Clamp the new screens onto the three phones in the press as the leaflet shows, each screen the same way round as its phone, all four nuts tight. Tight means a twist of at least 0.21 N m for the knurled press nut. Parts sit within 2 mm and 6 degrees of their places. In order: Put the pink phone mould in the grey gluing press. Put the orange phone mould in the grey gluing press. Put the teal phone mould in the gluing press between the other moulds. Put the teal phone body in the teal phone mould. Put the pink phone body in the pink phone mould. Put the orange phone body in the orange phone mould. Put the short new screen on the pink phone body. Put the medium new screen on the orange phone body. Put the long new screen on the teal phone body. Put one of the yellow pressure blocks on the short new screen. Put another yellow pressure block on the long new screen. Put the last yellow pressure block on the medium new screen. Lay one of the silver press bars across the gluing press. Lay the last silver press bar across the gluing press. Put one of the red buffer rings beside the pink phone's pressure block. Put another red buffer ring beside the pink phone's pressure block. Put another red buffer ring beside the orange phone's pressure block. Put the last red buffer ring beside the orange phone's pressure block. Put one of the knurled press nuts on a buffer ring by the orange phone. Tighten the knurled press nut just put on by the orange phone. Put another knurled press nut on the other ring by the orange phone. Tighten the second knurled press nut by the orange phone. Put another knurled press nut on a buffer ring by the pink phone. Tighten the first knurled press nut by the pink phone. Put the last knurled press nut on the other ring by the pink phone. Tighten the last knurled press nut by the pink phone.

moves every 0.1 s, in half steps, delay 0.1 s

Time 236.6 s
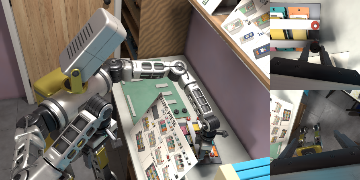C541 R483702394500600500441500420110e439681348 L596787461500600500478500402029e560705518

L501500498500614500500
L501500498500614500500
L501500498500612500500e501498496
L501500498500612500500
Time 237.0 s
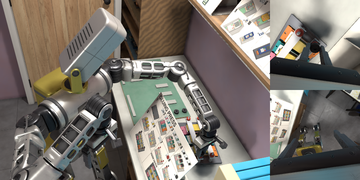C541 R483702394500600500441500420110e439681348 L596787461500600500413500451029e560706518

L501500498500614500500
L501500498500614500500
L499500497500598500510
L499500497500520500507
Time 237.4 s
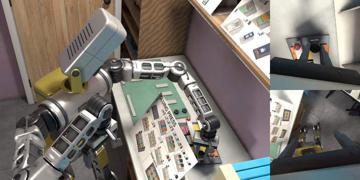C541 R483702394500600500441500420110e439681348 L596787461500600500405500531034e560706518

L500500500500436500500e501494498
L501500503500394500500
L500500500500386500500
L500500500500388500500
